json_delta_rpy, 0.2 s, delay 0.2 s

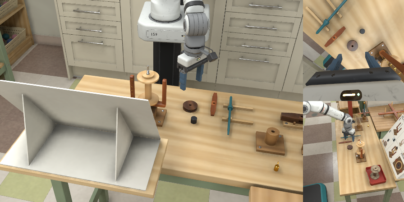R 632 146 122, 0 -1 -100, 76 -65 0, 73. Camera 1668 135 830, -79 -10 -61, -12 99 0

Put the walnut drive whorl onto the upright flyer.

{"arm": {"position": {"x": -0.6, "y": 1.3, "z": -23.5}, "rotation": {"roll": -0.3, "pitch": 0.2, "yaw": 4.9}}}
